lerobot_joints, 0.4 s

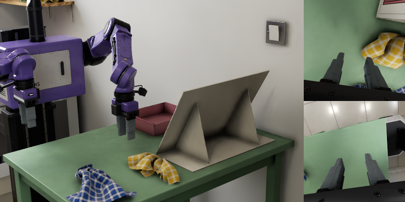R joints 119 64 73 128 -40 -108 7, 393 -210 141, 0 1 -100, -100 1 0, 45. L joints 120 -5 33 57 -5 -82 -34, 609 48 94, -1 1 -100, 100 0 -1, 44. Torso joints 663. Base. Camera 1954 -828 685, -77 57 -28, 60 80 -3
{"right_j1.pos": 118.7, "right_j2.pos": 63.8, "right_j3.pos": 73.0, "right_j4.pos": 127.6, "right_j5.pos": -40.1, "right_j6.pos": -108.1, "right_j7.pos": 7.1, "right_grip.pos": 48, "left_j1.pos": 119.9, "left_j2.pos": -4.6, "left_j3.pos": 32.9, "left_j4.pos": 57.4, "left_j5.pos": -4.7, "left_j6.pos": -81.9, "left_j7.pos": -34.0, "left_grip.pos": 47, "t1.pos": 662.8, "forward.pos": 0.0, "left.pos": 0.0, "turn_left.pos": 0.0}

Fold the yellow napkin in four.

{"right_j1.pos": 118.7, "right_j2.pos": 63.8, "right_j3.pos": 73.0, "right_j4.pos": 127.5, "right_j5.pos": -40.1, "right_j6.pos": -108.1, "right_j7.pos": 7.1, "right_grip.pos": 48, "left_j1.pos": 114.6, "left_j2.pos": -5.8, "left_j3.pos": 32.2, "left_j4.pos": 50.9, "left_j5.pos": -5.1, "left_j6.pos": -82.2, "left_j7.pos": -35.8, "left_grip.pos": 47, "t1.pos": 662.8, "forward.pos": 0.0, "left.pos": 0.0, "turn_left.pos": 0.0}
